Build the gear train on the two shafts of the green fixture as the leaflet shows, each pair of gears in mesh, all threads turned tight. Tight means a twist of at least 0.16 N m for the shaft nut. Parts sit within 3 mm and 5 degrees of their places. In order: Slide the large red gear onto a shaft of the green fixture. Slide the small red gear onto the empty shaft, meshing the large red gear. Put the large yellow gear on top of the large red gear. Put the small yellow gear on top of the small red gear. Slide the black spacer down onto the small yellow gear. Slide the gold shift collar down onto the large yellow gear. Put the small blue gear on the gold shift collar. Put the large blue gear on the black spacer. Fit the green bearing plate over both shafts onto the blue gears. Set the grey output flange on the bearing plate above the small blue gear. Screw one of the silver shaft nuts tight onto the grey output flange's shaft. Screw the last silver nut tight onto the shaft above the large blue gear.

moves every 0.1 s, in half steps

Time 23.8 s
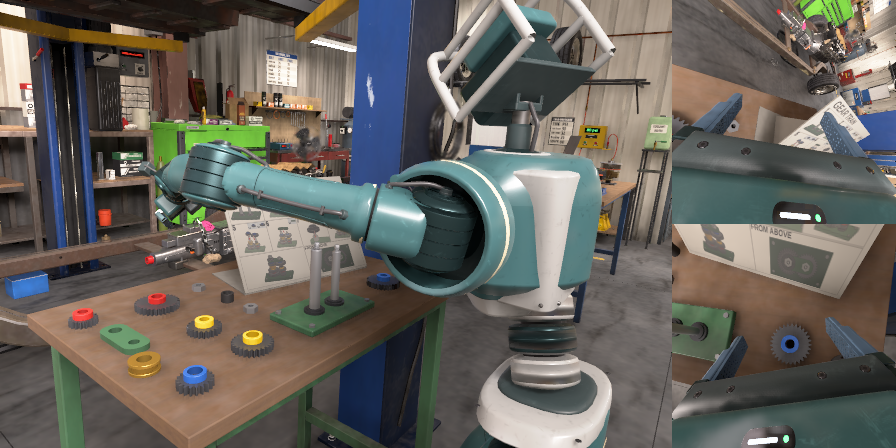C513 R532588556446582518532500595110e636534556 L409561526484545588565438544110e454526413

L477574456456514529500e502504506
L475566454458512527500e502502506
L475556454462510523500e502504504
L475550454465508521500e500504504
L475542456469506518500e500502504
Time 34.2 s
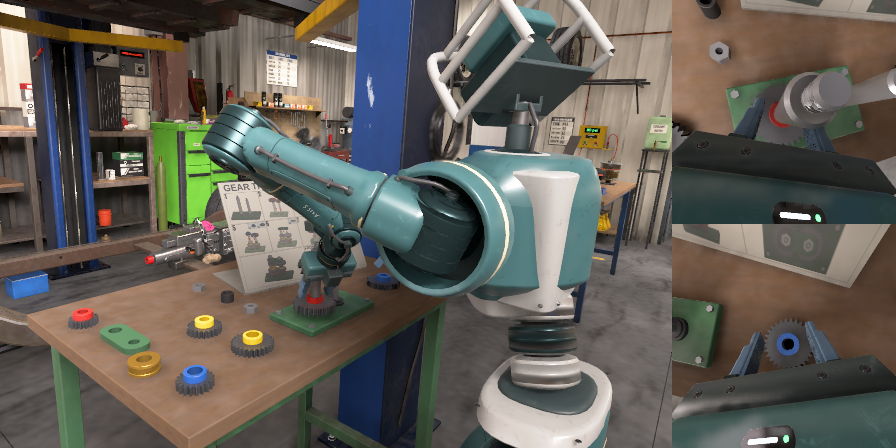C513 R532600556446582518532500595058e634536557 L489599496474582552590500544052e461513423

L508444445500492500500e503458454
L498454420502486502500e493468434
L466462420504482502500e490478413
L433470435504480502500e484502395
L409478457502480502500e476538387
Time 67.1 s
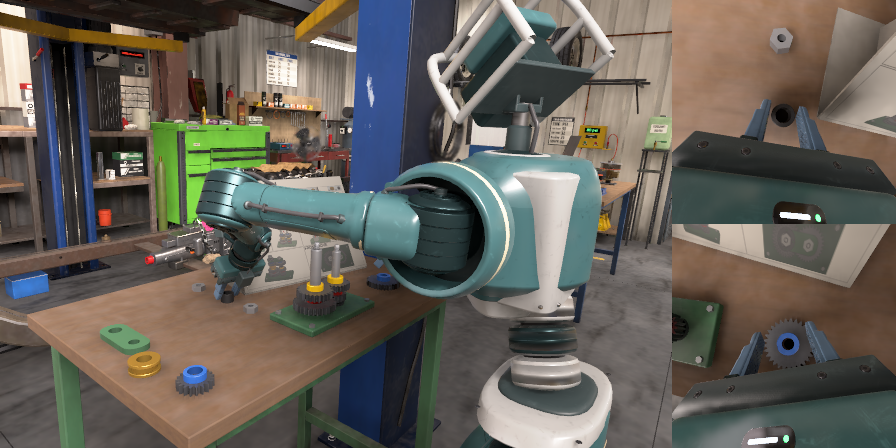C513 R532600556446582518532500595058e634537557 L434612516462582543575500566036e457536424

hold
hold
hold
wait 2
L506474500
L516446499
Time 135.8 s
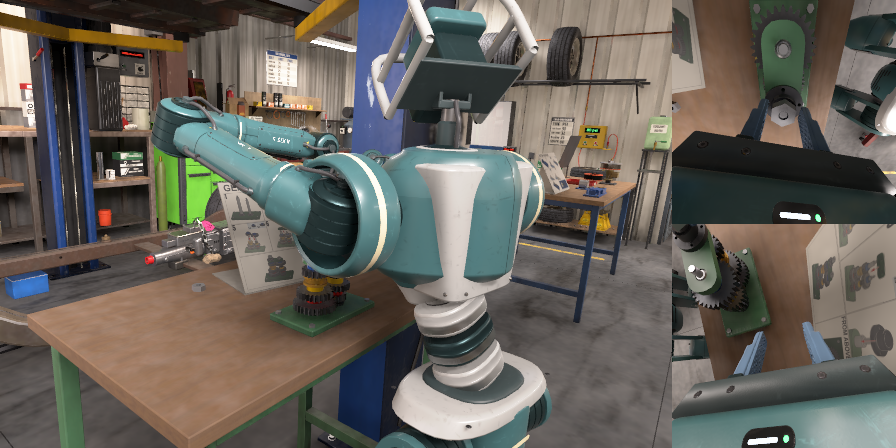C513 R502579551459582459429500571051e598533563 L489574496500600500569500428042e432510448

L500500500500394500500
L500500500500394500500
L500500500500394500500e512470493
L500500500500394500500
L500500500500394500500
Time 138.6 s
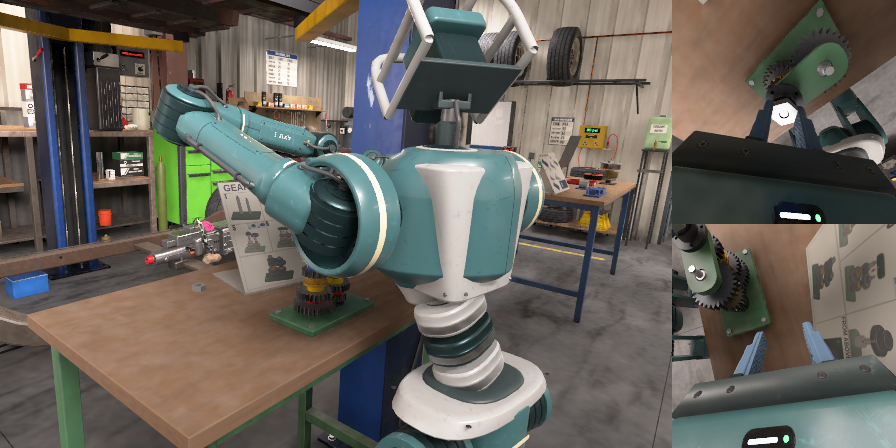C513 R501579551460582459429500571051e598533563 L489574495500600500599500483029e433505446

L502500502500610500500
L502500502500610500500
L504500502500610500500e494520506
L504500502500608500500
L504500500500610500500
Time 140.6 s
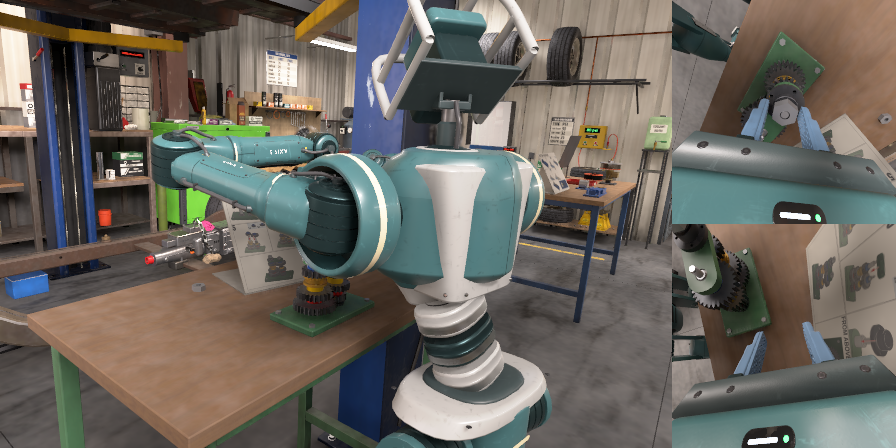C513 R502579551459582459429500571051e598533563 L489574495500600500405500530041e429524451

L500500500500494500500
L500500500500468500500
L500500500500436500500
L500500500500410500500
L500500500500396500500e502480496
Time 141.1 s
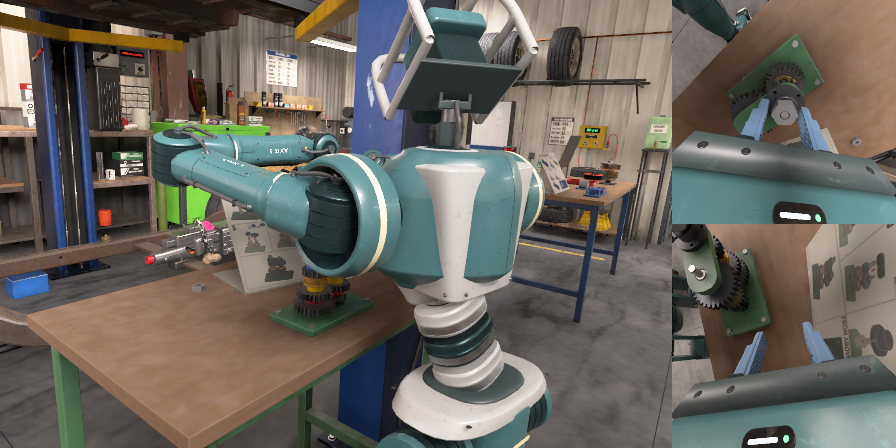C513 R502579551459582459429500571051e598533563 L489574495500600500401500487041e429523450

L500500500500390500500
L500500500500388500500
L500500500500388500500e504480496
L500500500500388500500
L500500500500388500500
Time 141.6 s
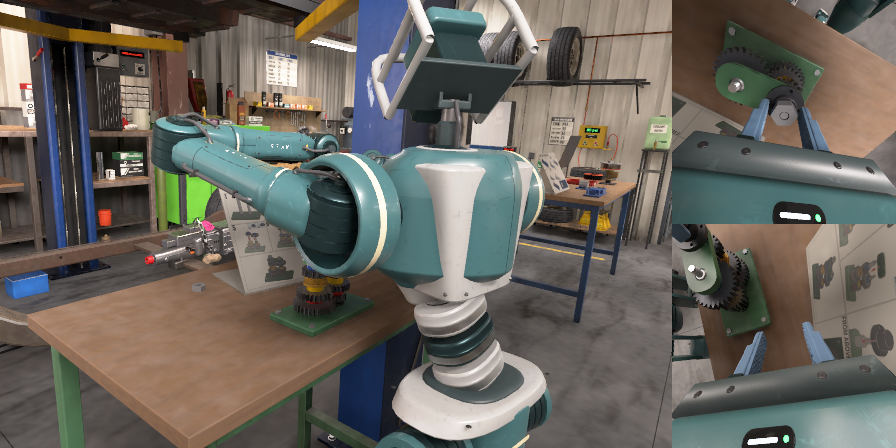C513 R502579551460582459429500571051e598533563 L489574495500600500462500407041e430517449

L500500500500390500500e506476496
L500500500502390500500
L500500500502390500500
L500500500500388498500e508474493
L500498500500388498500
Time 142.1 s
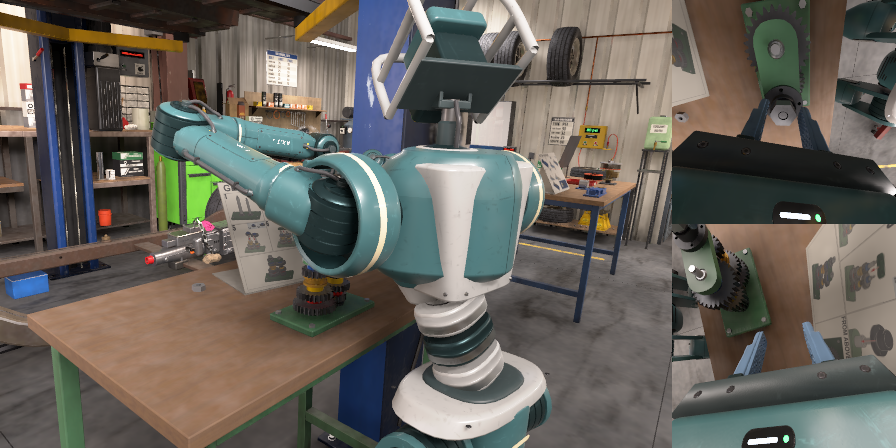C513 R502579551459582459429500571051e598533563 L489574495500600500552500415041e432511448

L500498500500388500500
L500500500500388500500
L500500500500388500500
L500500500500390500500e516468495
L500500500500388500500
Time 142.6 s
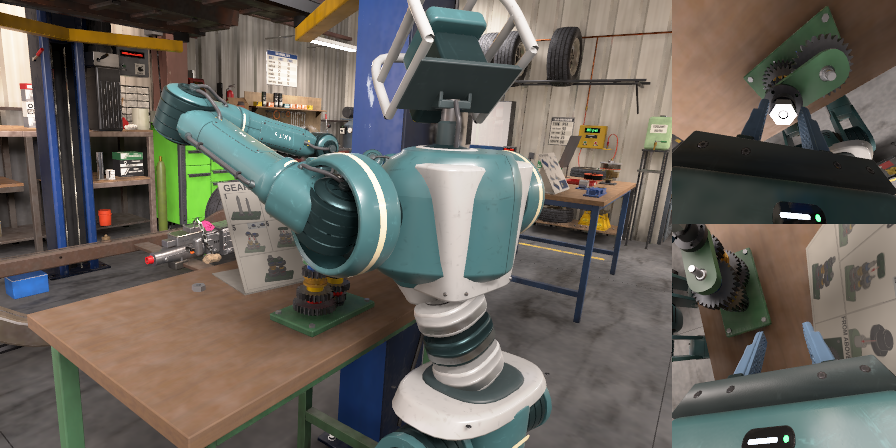C513 R502579551460582459429500571051e598533563 L489574495500600500599500514041e434503446

L500500500500388500500
L500500500500388500500
L500500500500388500500
L500500500500388500500e522464492
L500500500500392500500
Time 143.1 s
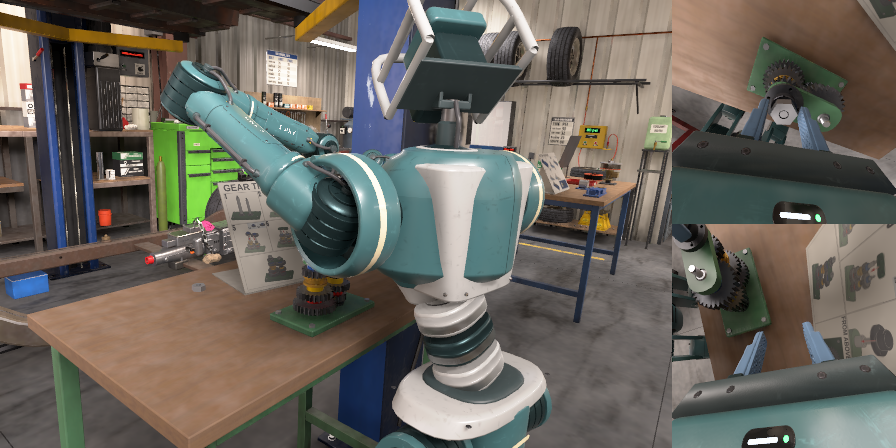C513 R502579551459582459429500571051e598533563 L489574495500600500546500589041e439495445

L500500500500404500500
L500500500500420500500
L500498500500452500500
L500498500500480500479
hold
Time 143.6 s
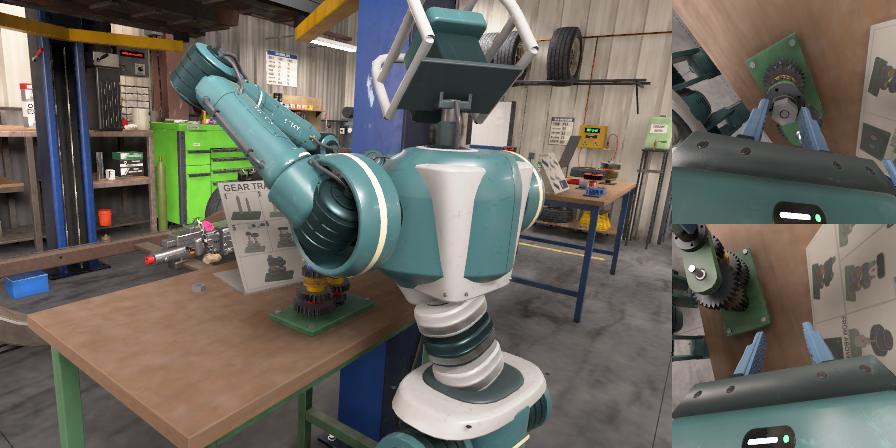C513 R502579551459582459429500571051e598533563 L489574495500600500478500598039e443490444

hold
hold
hold
hold
L500502500500534500500
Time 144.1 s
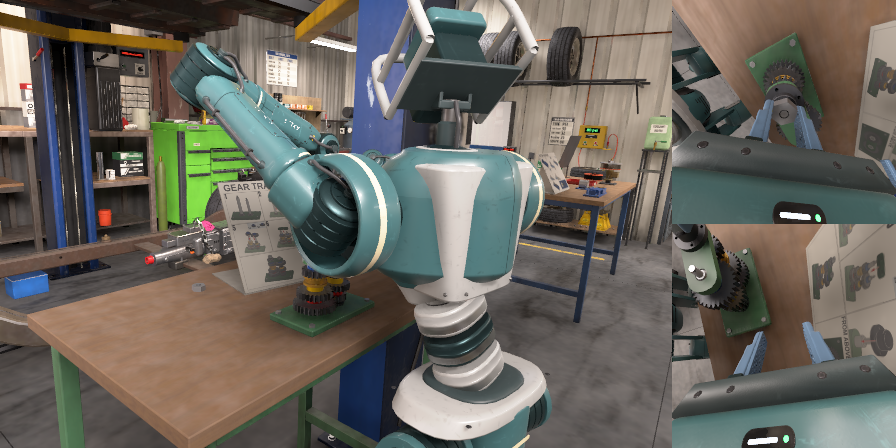C513 R502579551459582459429500571051e598533563 L489574495500600500481500598029e443490444

L500502500500568500500
L500502500500592500500
L500502500500606500500
L500502500500610500500e482528505
L500502500500612500500
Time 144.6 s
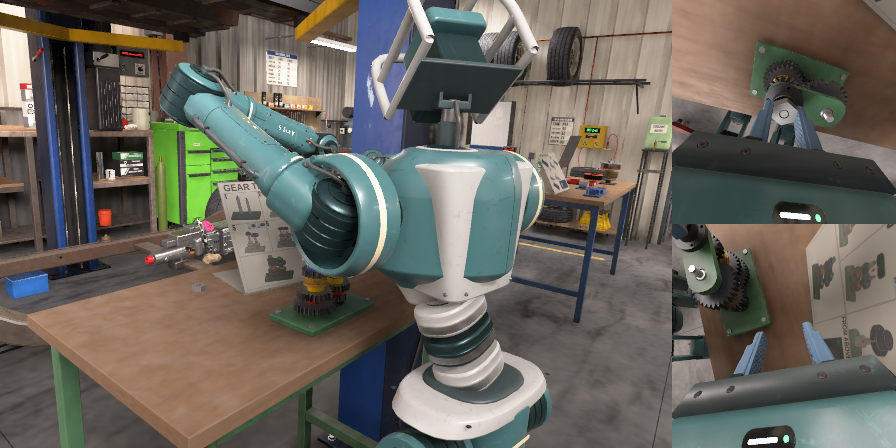C513 R502579551459582459429500571051e598533563 L489574495500600500566500575029e438497445

L500502500500612500500
L500502502500612500500
L500502502500612500500
L502502502500610500500e490524507
L502502502500612502500
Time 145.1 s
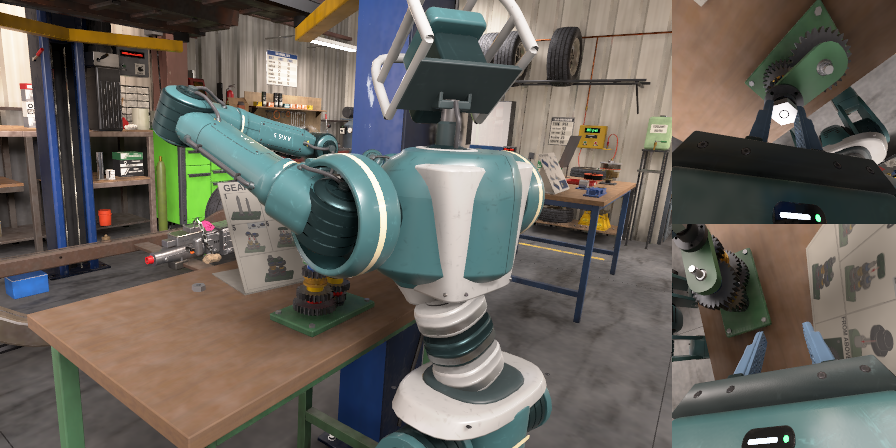C513 R502579551460582459429500571051e598533563 L489574495500600500598500480029e433505446

L502502502500614500500
L502502502500612500500
L502502502500612500500e494520506
L504502502500612500500
L504502502500612500500
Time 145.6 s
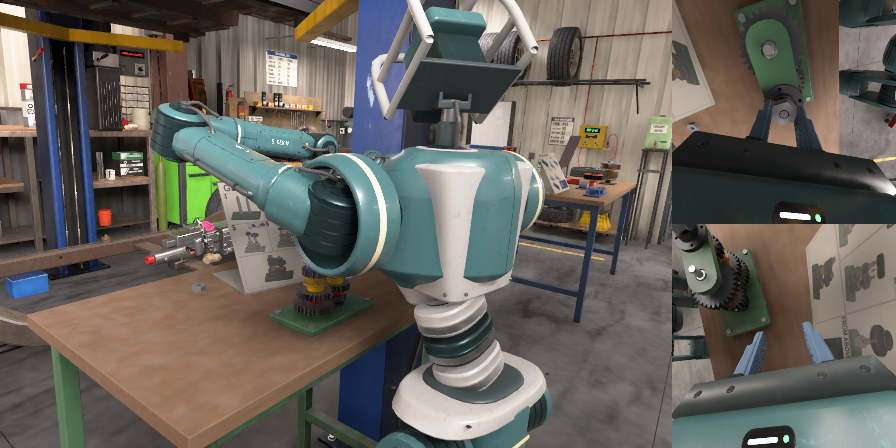C513 R502579551459582460429500571051e598533563 L488574495500600500531500405029e431512448

L504502500500610500500
L504502500500612500500
L504502500500612500500e498516506
L504502500500612500500
L504502500500612500500
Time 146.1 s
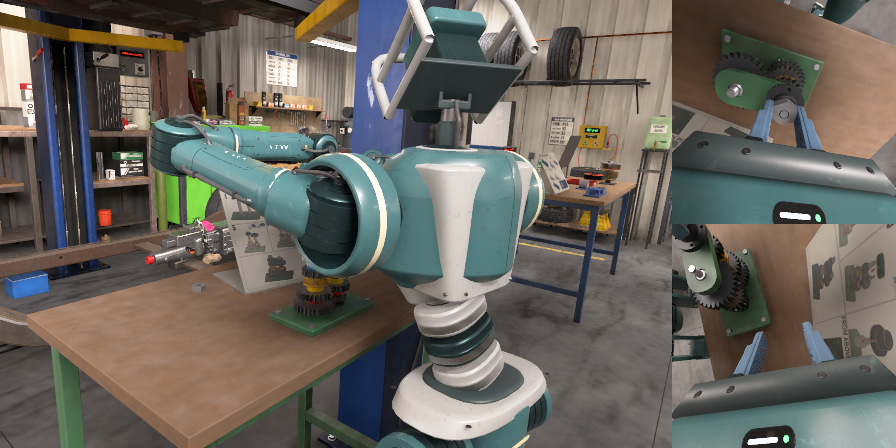C513 R502579551459582459429500571051e598533563 L488574496500600500433500426029e430518449

L504502498500612500500
L504502498500612500500
L504502498500610500500e498516504
L504502498500598500500
L502502498500582500500
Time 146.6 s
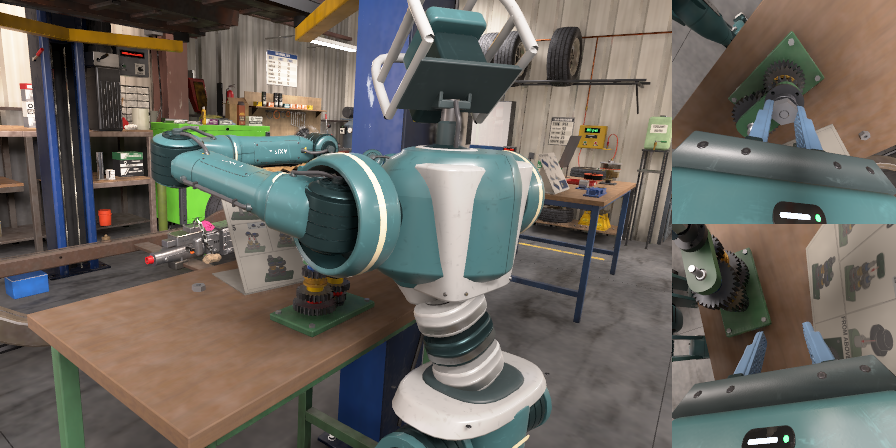C513 R502579551459582459429500571051e598533563 L489574496500600500401500514029e429523450

L502502498500550500500
L502500498500520500513
L502500498500506500500
hold
hold
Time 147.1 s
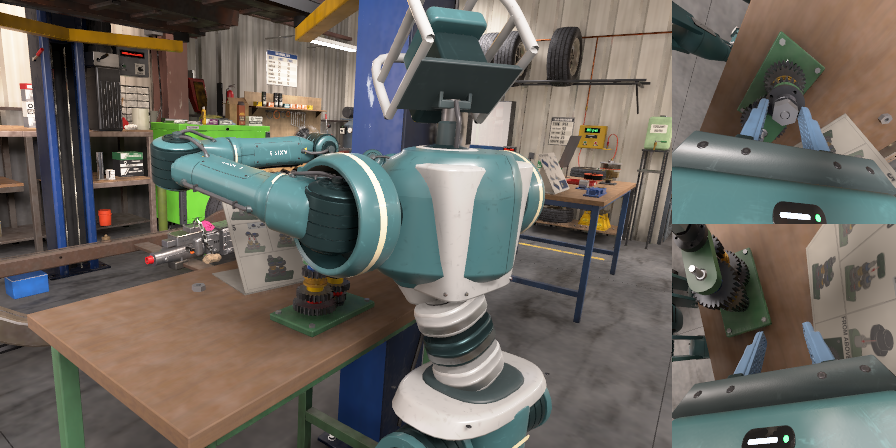C513 R502579551459582459429500571051e598533563 L489574495500600500405500530042e429525451

L500500500500494500500
L500500500500466500500
L500500500500436500500e502482496
L500500500500412500500
L500500500500396500500
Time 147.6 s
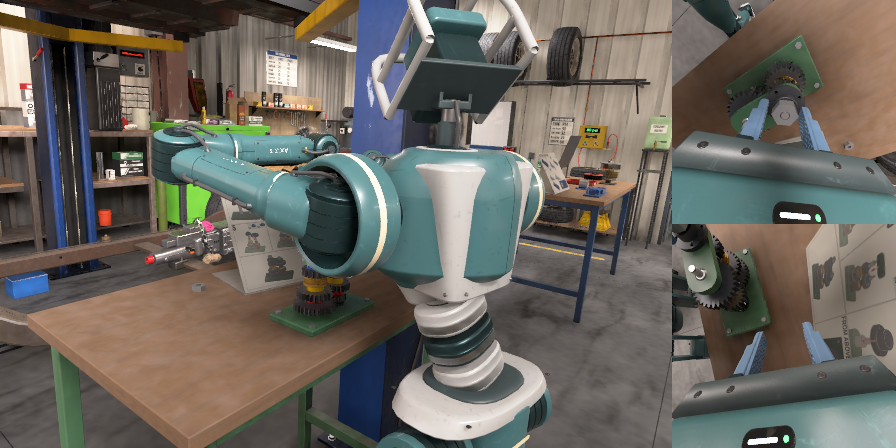C513 R502579551459582459429500571051e598533563 L489574495500600500403500478042e429522450

L500500500500388500500
L500500500500388500500
L500500500500388500500e504478496
L500500500500388500500
L500500500502388500500
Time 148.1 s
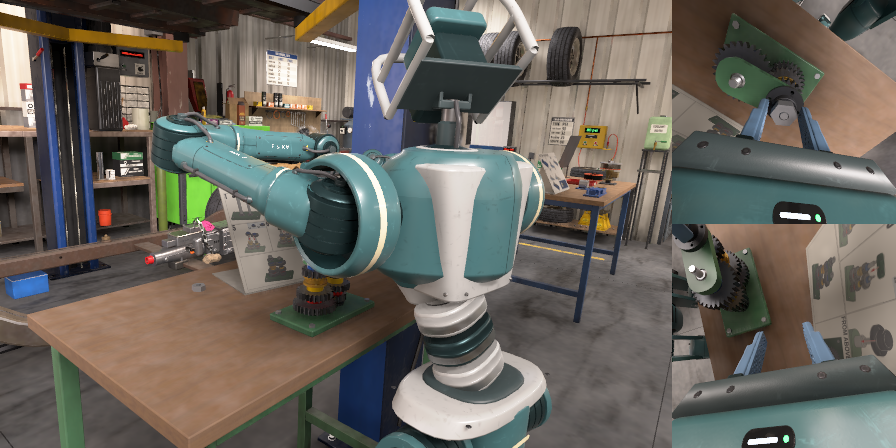C513 R502579551459582459429500571051e598533563 L489574495500600500471500404042e430517449

L500500500500388498500e504480494
L500500500500388498500
L500500500500388500500
L500500500500388500500e508474493
L500500500500390500500
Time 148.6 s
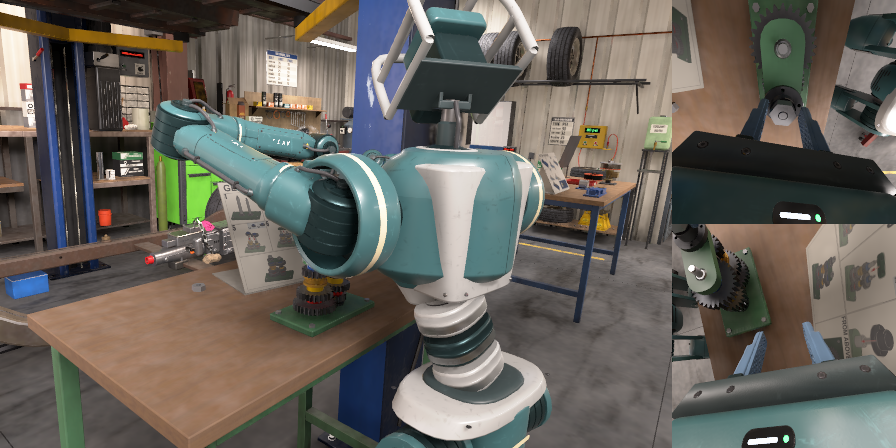C513 R502579551460582459429500571051e598533563 L489574495500600500569500428042e431511448

L500500500500390500500
L500500500500388500500
L500500500500388500500e512470495
L500500500500388500500
L500498500500388500500
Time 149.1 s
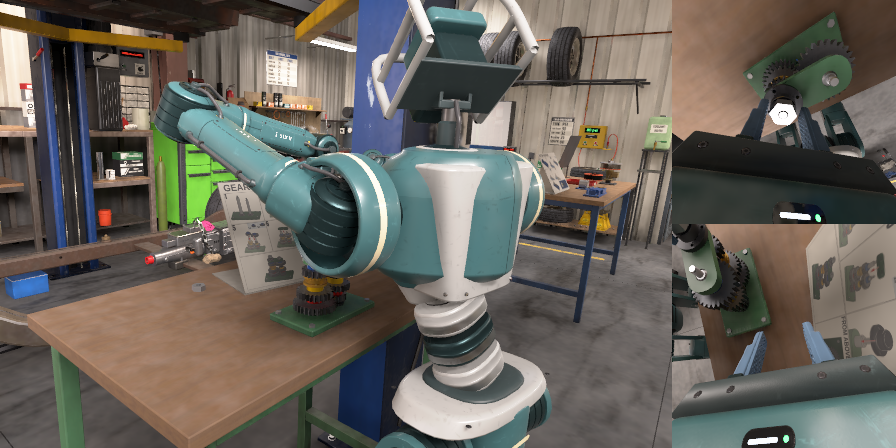C513 R502579551459582459429500571051e598533563 L489574495500600500599500514042e434504446

L500500500500388500500
L500500500500388500500e518466495
L500500500500390500500
L500500500500388500500
L500500500500390500500
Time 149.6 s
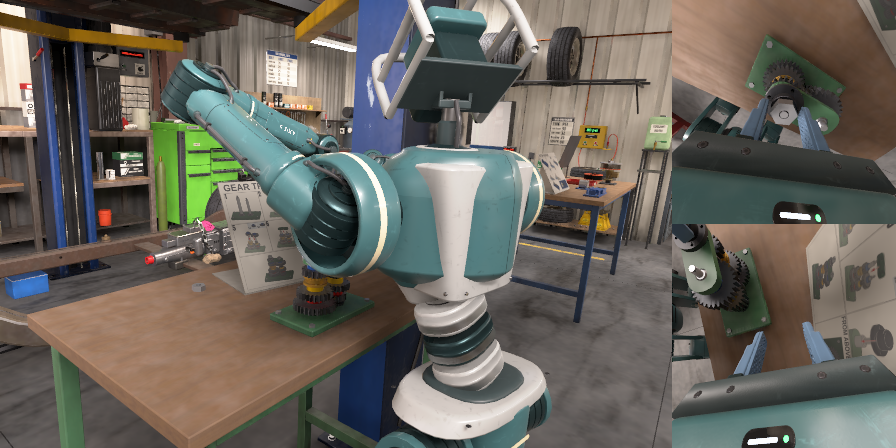C513 R502579551459582459429500571051e598532563 L489575495500600500527500596042e438496445

L500498500500402500500
L500500500500420500500
L500500500500452500500
L500500500500480500479
L500500500
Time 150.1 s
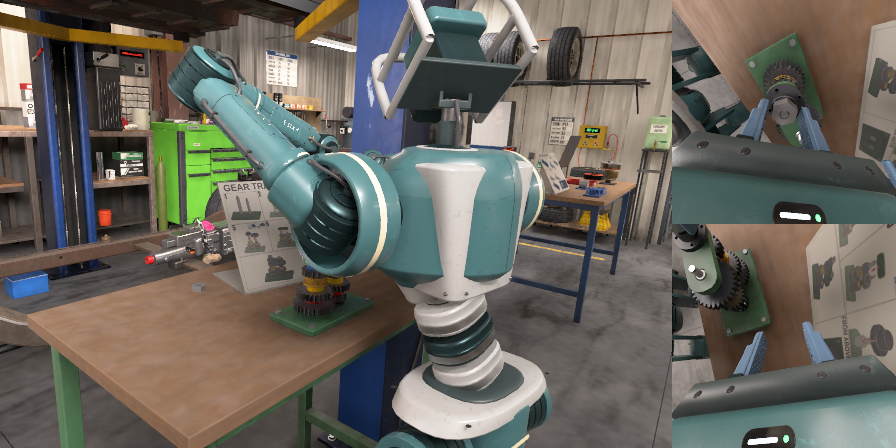C513 R502579551459582459429500571051e598532563 L489574495500600500478500598042e442491444

hold
hold
hold
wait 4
L500500500500544500500
L500500500500586500500e484522503
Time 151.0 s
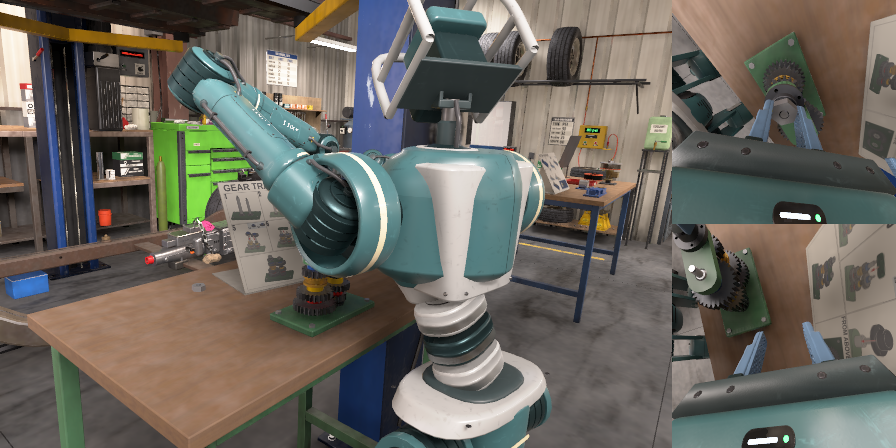C513 R502579551459582459429500571051e598532563 L489574495500600500481500598029e441492444

L500500500500600500500
L500500500500600500500
L500500500500602500500
L500500500500602500500
L500500502500602500500
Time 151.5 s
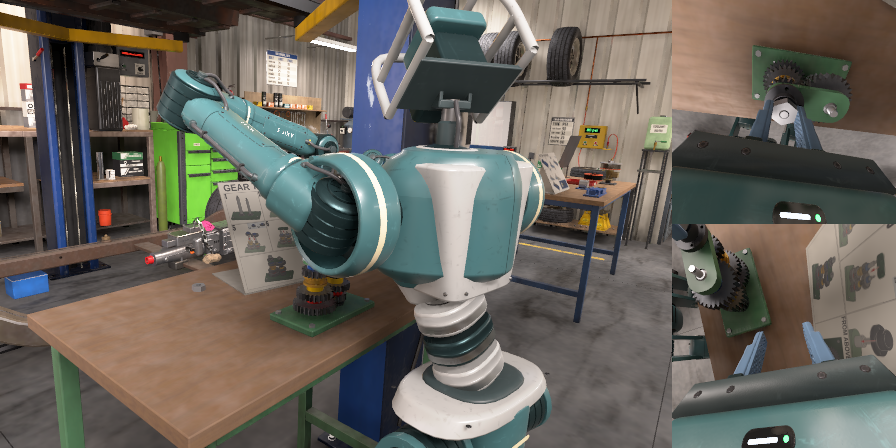C513 R502579551459582459429500571051e598533563 L489574495500600500575500566029e436500446

L500500502500602500500e490522505
L500500502500602500500
L502500502500602500500
L502500502500602500500
L502502502500602500500e490522505
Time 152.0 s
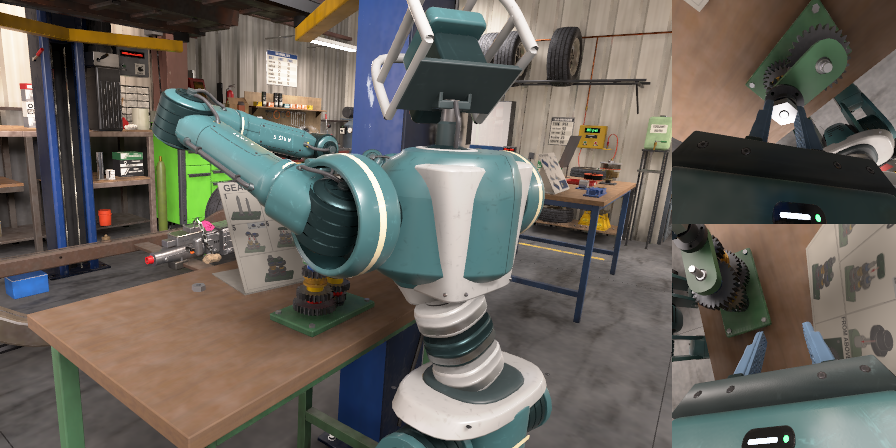C513 R502579551459582459429500571051e598533563 L489574495500600500597500476029e433507447

L502502502500602500500
L502502502500602500500
L502502502500604500500
L504502500500604500500e494518504
L504502500500602500500
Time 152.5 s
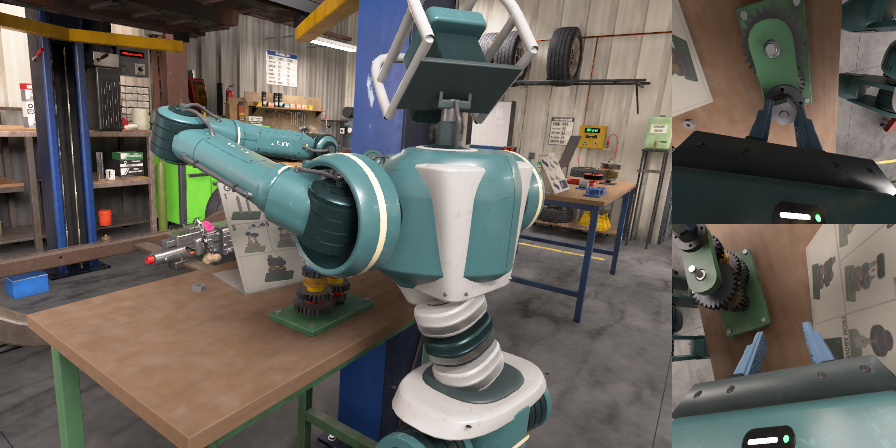C513 R502579551460582459429500571051e598533563 L488574495500600500536500407029e431513448

L504502500500602500500
L504502500500602500500
L504502500500598500500e498514504
L504502500500576500500
L504502500500550500500
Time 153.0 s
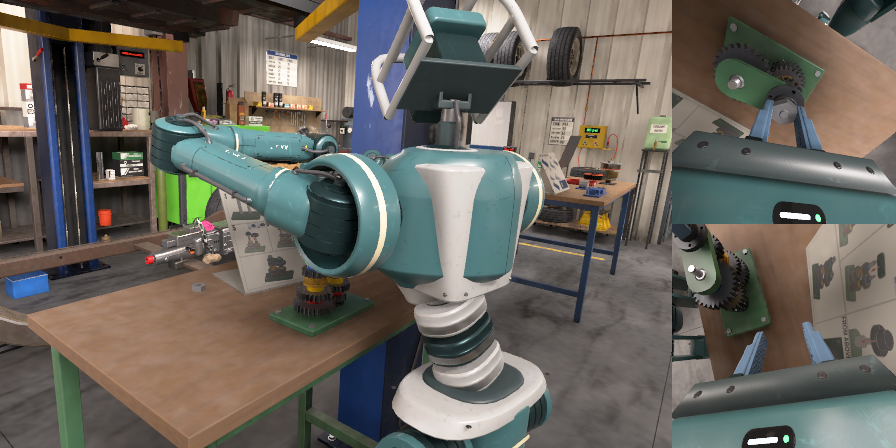C513 R502579551460582459429500571051e598533563 L489574496500600500452500412029e430518449

L504502500500538500500
L502502500500536500500
L502502500500538500500
L502502500500536500500
L502502500500522500500
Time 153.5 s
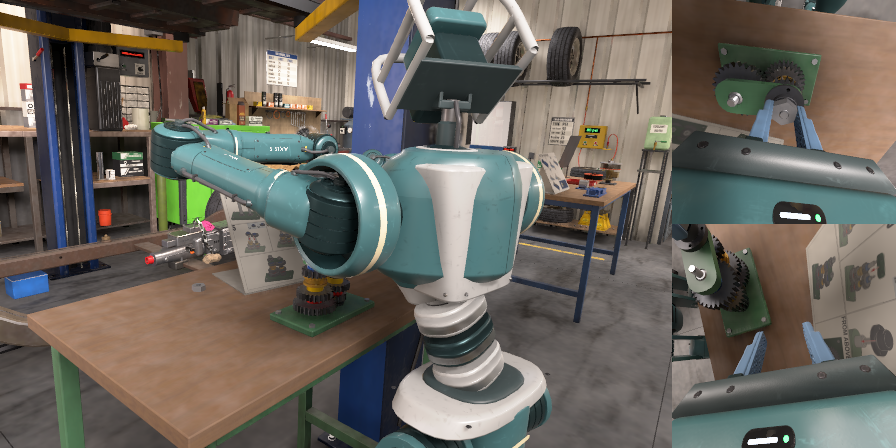C513 R502579551459582459429500571051e598533563 L489574496500600500428500431029e429520450

hold
hold
L502502500500502500515
hold
hold
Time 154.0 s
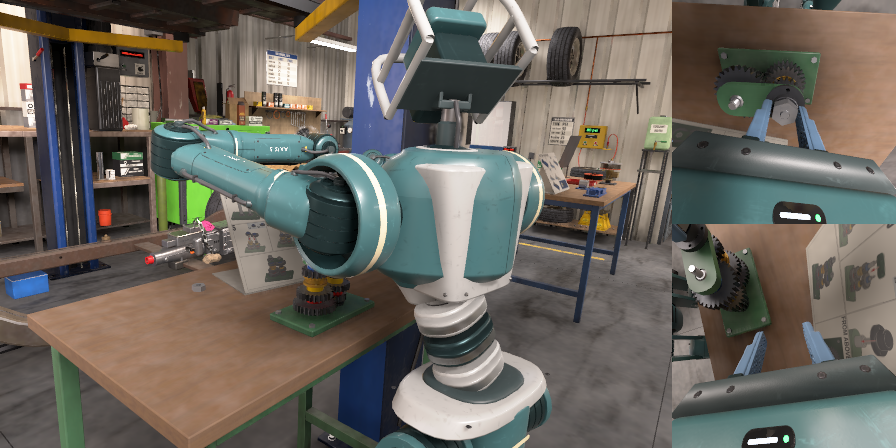C513 R502579551459582459429500571051e598533563 L489574496500600500424500435034e429520450

L500502498
hold
hold
hold
L500474500
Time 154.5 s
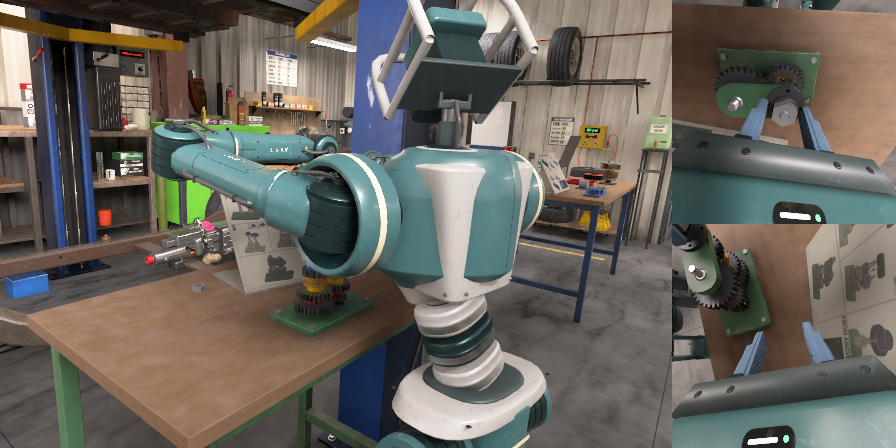C513 R502579551459582459429500571051e598533563 L489574495500600500423500436044e429520450

L498450500500496500500
L490450503500474500500
L480462503500450500500e501470482
L470474506500436500500e496474476
L463486509500432500500e494482474
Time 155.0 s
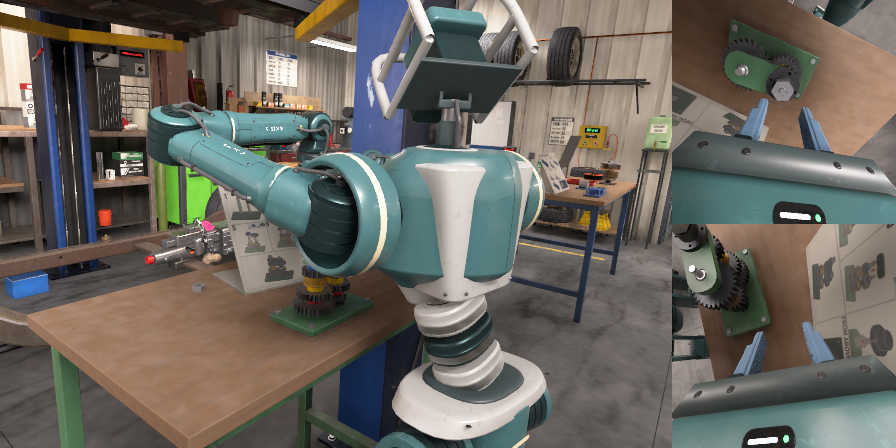C513 R502579551459582459429500571051e598533563 L484563496500600500453500412044e430513446

L455496511500432500500
L451502510500434500500
L445508510500434500500
L441514512500434500503
L437520515500432500500
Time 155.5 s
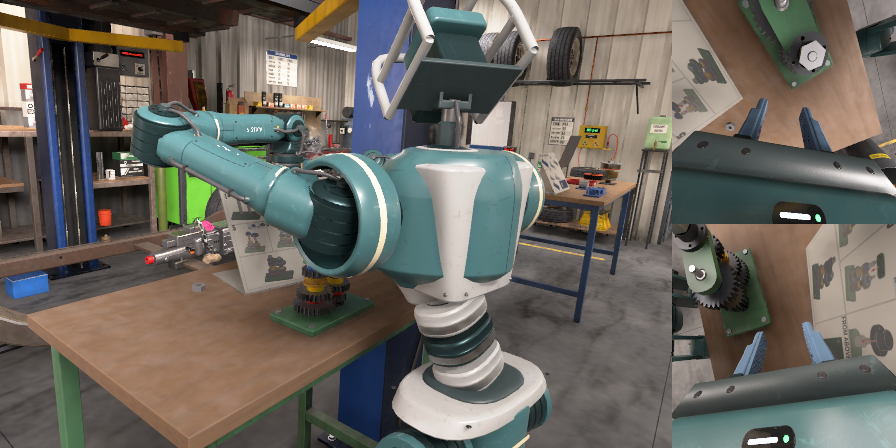C513 R502579551459582459429500571051e598533563 L469565500500600500516500401047e426513439

L435524515500432500500
L433526515500434500500
L431528515500434500500e493508484
L431530515500432502500e493506484
L433530517502434502500e493512488
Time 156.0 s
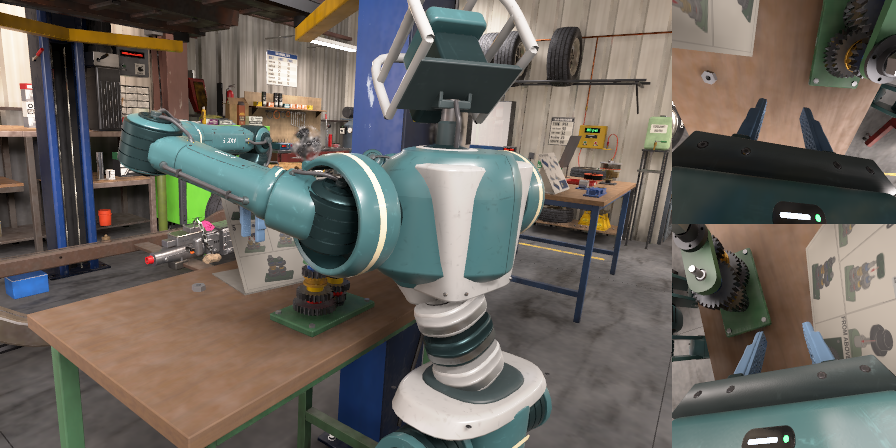C513 R502579551459582459429500571051e598533563 L450573504500600500572500430047e424516434

L435534521500434500503e496514498
L435534523500434500500
L440536524500432502500
L444536526500432502500
L446536530502434500500
